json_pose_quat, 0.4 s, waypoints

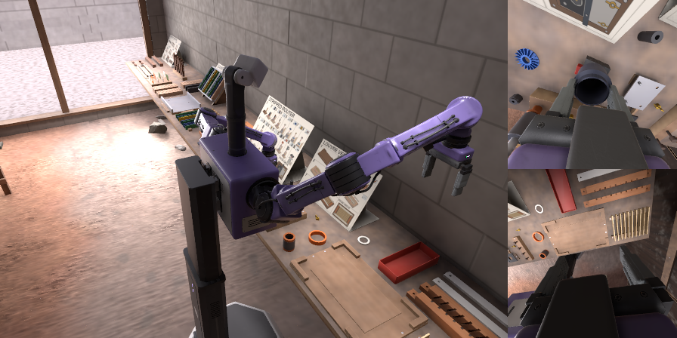R 485 -472 557, 0 0 -100, 0 -100 0, 94. L 395 433 88, 0 0 -100, 21 -98 0, 58. Base. Camera -355 -1025 1131, 35 77 -52, 91 -42 -1
{"right": {"position": [0.485, -0.472, 0.557], "rotation": [0.000, -1.000, 0.000, 0.000], "gripper": 0.094}, "left": {"position": [0.395, 0.433, 0.088], "rotation": [0.001, -0.994, -0.106, -0.001], "gripper": 0.058}, "base": [0.000, 0.000, 0.000]}

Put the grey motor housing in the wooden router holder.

{"right": {"position": [0.485, -0.472, 0.558]}, "left": {"position": [0.394, 0.447, 0.127], "rotation": [-0.003, -0.990, -0.141, 0.003], "gripper": 0.048}}
